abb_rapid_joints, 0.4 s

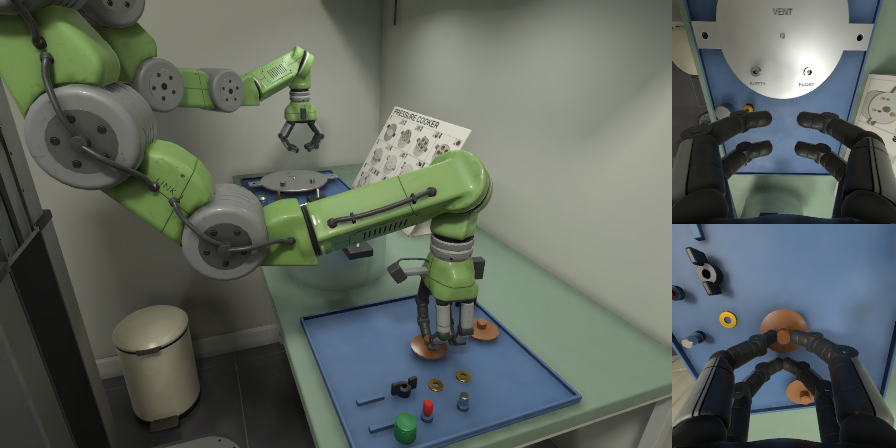R joints 5 13 18 73 133 130 46, 540 -240 36, 0 0 -100, 15 99 0, 11, tips 19 -13 146, 18 14 146, -18 3 146, -18 -7 146. L joints 38 22 48 36 131 133 -88, 503 531 154, 0 0 -100, 100 -1 0, 24, tips 18 20 131, 18 -20 131, -18 -20 131, -18 20 131. Torso joints 777. Base. Camera 225 -689 465, 28 87 -41, 95 -31 -1
T_ROB_R: MoveAbsJ [5.4,12.6,18.2,72.6,133.3,129.5,46.5], vmax, fine, tool0;
T_ROB_R: g_MoveTo 10.8;
T_ROB_R: Set_thumb [18.9,-13.2,146.1];
T_ROB_R: Set_index [18.4,13.6,145.9];
T_ROB_R: Set_middle [-18.4,3.3,146.0];
T_ROB_R: Set_ring [-18.4,-7.0,145.8];
T_ROB_L: MoveAbsJ [38.3,21.9,47.6,35.5,131.0,133.1,-87.9], vmax, fine, tool0;
T_ROB_L: g_MoveTo 23.9;
T_ROB_L: Set_thumb [18.4,19.9,130.7];
T_ROB_L: Set_index [18.4,-20.0,130.7];
T_ROB_L: Set_middle [-18.4,-20.0,130.8];
T_ROB_L: Set_ring [-18.4,19.9,130.5];
Set_torso [777.1];
Set_base [0.0,0.0,0.0];

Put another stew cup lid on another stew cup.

T_ROB_R: MoveAbsJ [5.4,11.6,21.6,73.5,129.4,135.4,42.6], vmax, fine, tool0;
T_ROB_R: g_MoveTo 0.0;
T_ROB_R: Set_thumb [18.8,1.6,139.3];
T_ROB_R: Set_index [18.4,-7.8,136.3];
T_ROB_R: Set_middle [-18.4,-18.1,133.6];
T_ROB_R: Set_ring [-18.4,14.3,134.3];
T_ROB_L: g_MoveTo 24.2;
T_ROB_L: Set_thumb [18.4,20.0,130.7];
T_ROB_L: Set_index [18.4,-20.8,130.7];
T_ROB_L: Set_middle [-18.4,-20.8,130.7];
T_ROB_L: Set_ring [-18.4,20.0,130.5];
Set_base [-0.2,0.2,0.0];
